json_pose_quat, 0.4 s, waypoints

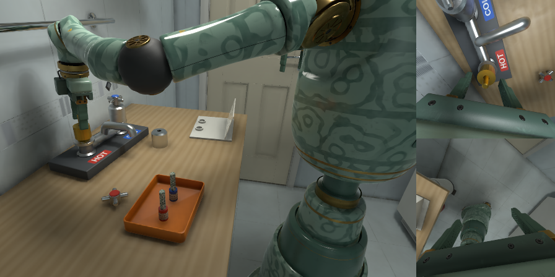R 414 -232 203, 0 0 -100, 0 -100 0, 110. L 439 603 135, 7 7 -100, -100 -3 -7, 60. Base. Camera -266 698 409, 72 -53 -45, -58 -81 3
{"right": {"position": [0.414, -0.232, 0.203], "rotation": [0.000, 1.000, 0.000, -0.001], "gripper": 0.110}, "left": {"position": [0.439, 0.603, 0.135], "rotation": [0.050, -0.718, 0.694, -0.001], "gripper": 0.060}, "base": [0.000, 0.000, 0.000]}

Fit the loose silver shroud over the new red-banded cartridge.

{"left": {"position": [0.438, 0.597, 0.169], "rotation": [0.064, -0.724, 0.687, -0.001], "gripper": 0.072}}
